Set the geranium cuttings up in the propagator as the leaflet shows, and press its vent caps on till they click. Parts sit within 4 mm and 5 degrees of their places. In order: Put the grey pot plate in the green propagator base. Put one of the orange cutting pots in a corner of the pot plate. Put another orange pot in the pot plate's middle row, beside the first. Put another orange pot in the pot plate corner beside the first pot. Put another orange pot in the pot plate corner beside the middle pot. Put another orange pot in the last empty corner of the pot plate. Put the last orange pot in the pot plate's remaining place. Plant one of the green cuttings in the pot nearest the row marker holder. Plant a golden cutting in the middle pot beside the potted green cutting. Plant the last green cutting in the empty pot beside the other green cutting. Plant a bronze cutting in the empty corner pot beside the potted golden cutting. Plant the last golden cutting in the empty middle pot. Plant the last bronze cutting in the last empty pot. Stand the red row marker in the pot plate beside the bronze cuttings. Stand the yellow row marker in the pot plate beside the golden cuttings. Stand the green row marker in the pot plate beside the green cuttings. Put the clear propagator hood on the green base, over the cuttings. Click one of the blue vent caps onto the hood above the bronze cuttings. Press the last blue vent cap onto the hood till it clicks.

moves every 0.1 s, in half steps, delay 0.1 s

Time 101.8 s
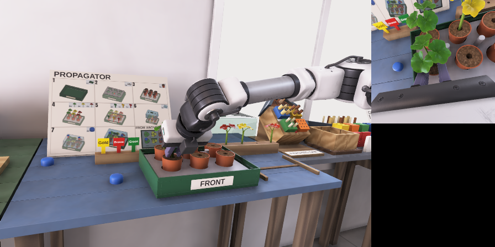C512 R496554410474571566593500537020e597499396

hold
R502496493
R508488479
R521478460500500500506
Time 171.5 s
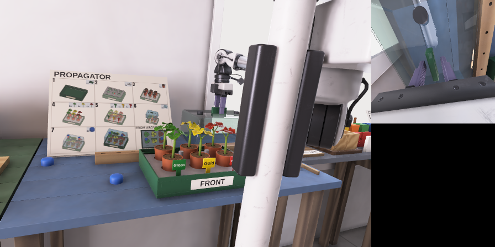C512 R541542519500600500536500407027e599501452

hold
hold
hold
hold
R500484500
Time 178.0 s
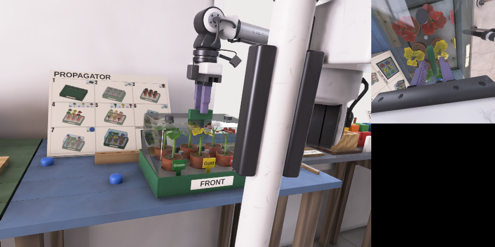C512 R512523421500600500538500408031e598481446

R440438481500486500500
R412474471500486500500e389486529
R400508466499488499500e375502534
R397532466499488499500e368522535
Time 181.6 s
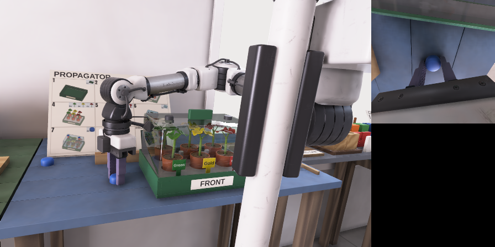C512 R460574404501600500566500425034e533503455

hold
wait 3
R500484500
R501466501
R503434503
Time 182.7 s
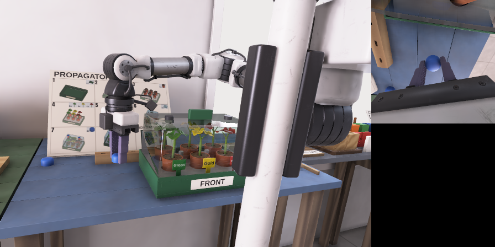C512 R461557404500600501567501425033e537494454

R539396516
R550402520e555468502
R558408523
R568416525
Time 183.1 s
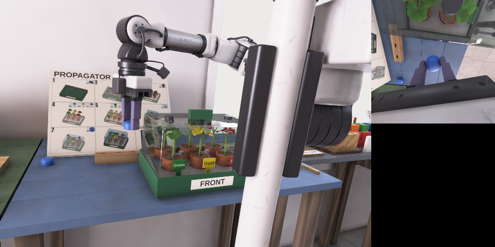C512 R469536407500600501567501425033e547485454

R576422529
R585432532
R589440534
R593450535
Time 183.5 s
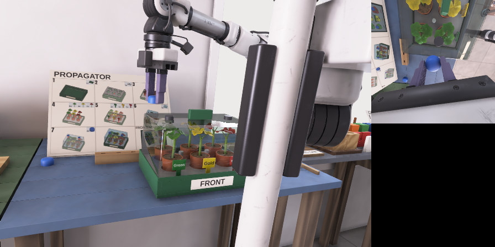C512 R484520412500600501567501425033e562481454

R597456537500500500500
R601464539
R604470539e613504474
R604474539e627488454
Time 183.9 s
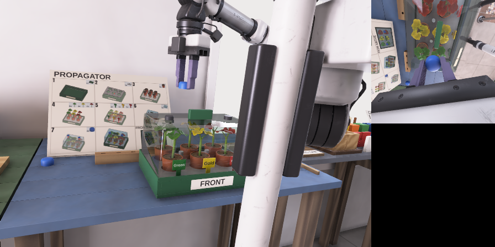C512 R503510419499600501567501426033e582484453

R604482539e628488442
R598506536e621502438
R590534532e616512435
R565564522e591520446
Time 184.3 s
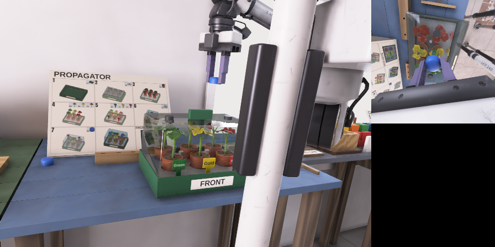C512 R524507427499600500567501426033e607483442

R539580514e558532469
R515572505
R504548502
R500522500
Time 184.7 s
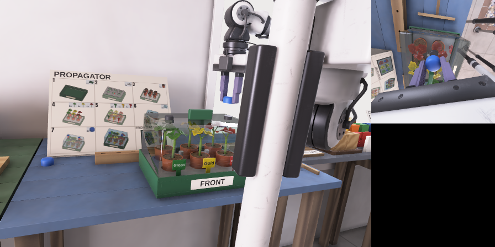C512 R533521430500600500567500426033e620488435

hold
hold
hold
R501500499
R503502497
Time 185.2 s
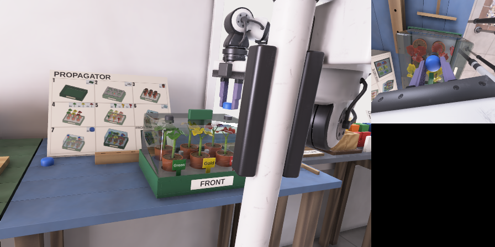C512 R533524430500600500567500426033e621490435

R503504497
R501508499
R500510500
R500512500
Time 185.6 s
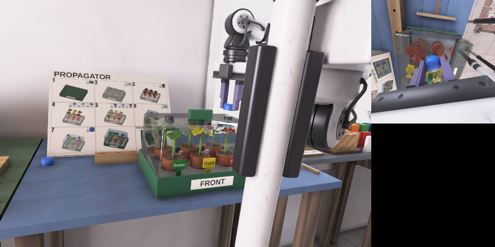C512 R534525430500600500567500426033e621490435

R500512500
R500512500
R500510500
R500510500
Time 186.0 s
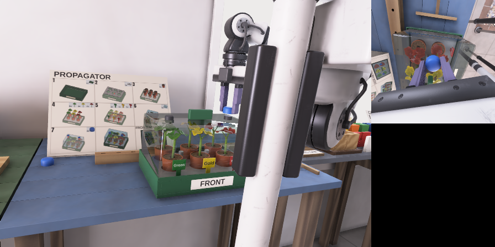C512 R534528430500600500567500425033e622491435

R500512500
R500512500
R500512500
R500512500
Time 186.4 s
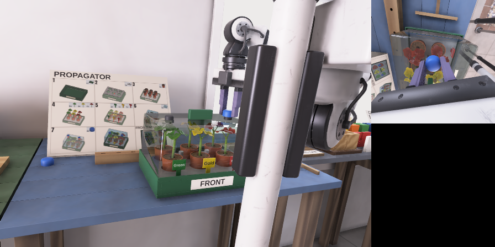C512 R534530430500600500567500425033e622493436

R500512500
R500510500
R500510500
R500514500
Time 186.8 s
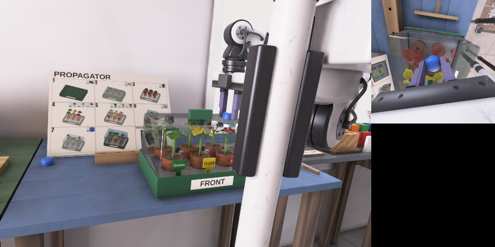C512 R534532430500600501567500425033e622494436

R500516500
R500500500
hold
hold
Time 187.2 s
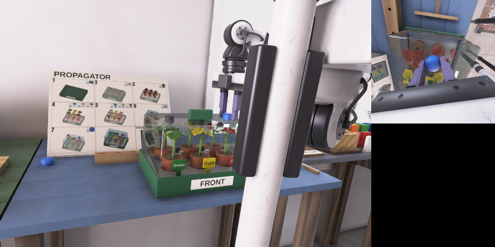C512 R534532430500600501567500425033e622494436

hold
hold
hold
R500500500500500500513
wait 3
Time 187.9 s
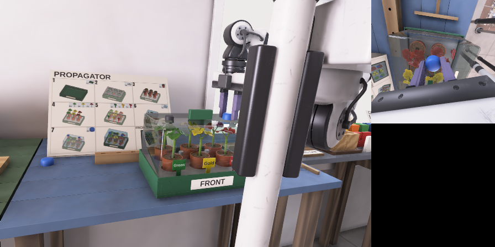C512 R534532430500600501567500425033e622494436

hold
hold
R500494500
R500478500
R496456501503496500510
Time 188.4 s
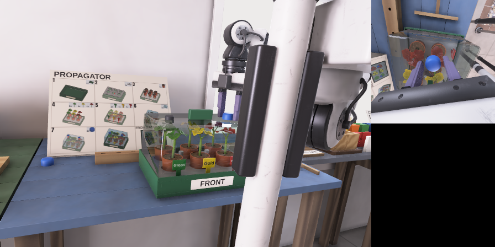C512 R534532430500600500567500425046e622494436

R489430502504484499500
R470420502507472499500
R441438499507464499500
R414470496508462501500
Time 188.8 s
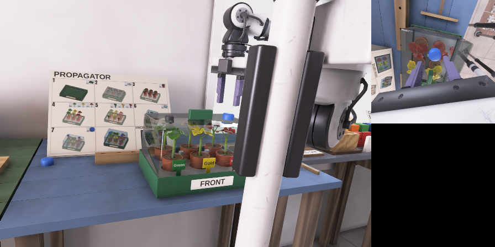C512 R531519430500600503574502432051e618488437

R394500495508464501500
R387518496508466501500
R384526493507468499500
R383528494508468501500
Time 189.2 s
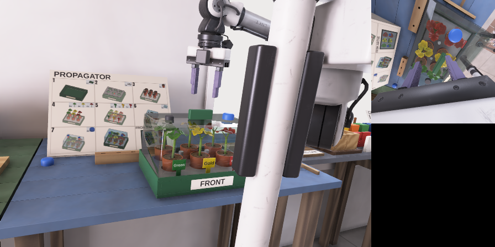C512 R509518429499600509589505456056e592480448

R383528494508468501500
R383528494508468501500
R383530494508468501500
R381530496507468502500e382526514
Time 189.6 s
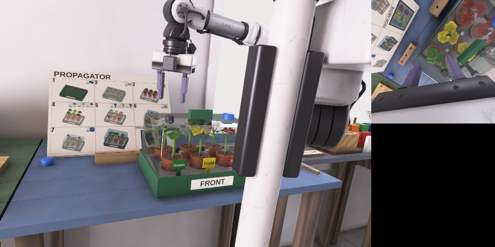C512 R489522428498599514596506474056e574479452

R383528494507468502500e382538511
R383530494508468501500e387532502
R381530493510468502500e394520489
R381530493510468502500
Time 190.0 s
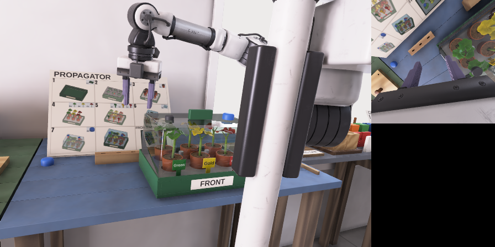C512 R465528427494598518600506496056e550484454

R381530496507468502500
R381530496508468501500
R381530496508468501500
R383530494508468501500
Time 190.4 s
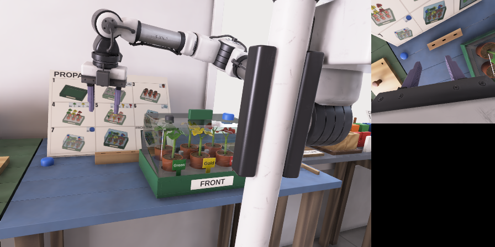C512 R442533426490597521598506518056e530487449

R383534494507468502500
R387542493507466502500
R397558495510464502500
R412574498510462502500
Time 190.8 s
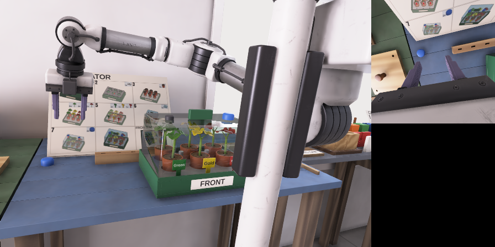C512 R418539425485596523592504540056e512492440

R435592499510462502500
R457594500508466501500
R479576500506476500500
R492548499504486502500
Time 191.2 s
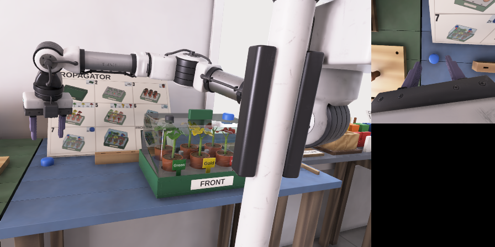C512 R404555424479594525579501562056e503502436

R500522500
hold
hold
hold
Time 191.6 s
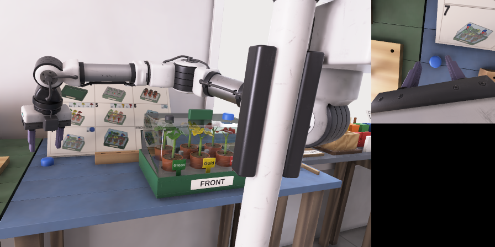C512 R403562424477594526575500566056e503504436

R501512501
R503524500
R503538500
R503544500
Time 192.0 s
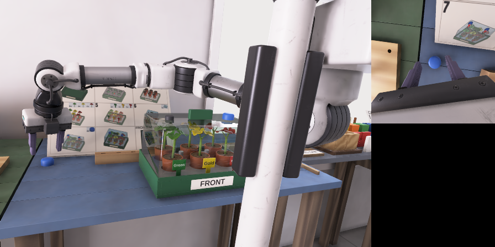C512 R404565424477594526575500566056e503505437

R503542500
R501532501500500500460
R500518500500500500460
R500508500500500500460
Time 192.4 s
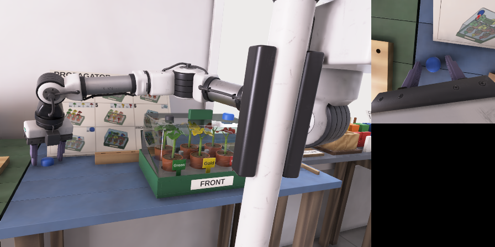C512 R404572425477594526575500566056e503509437

hold
R500502500500500500460
R500502500499500499467
R500502500
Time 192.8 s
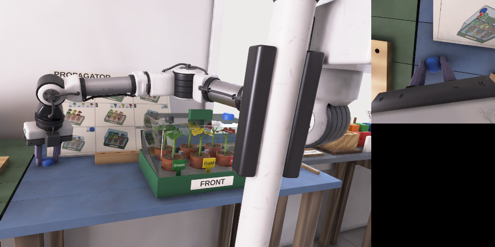C512 R404573424477594526575500566033e503510437

hold
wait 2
R503486500
R510468499
R536446495
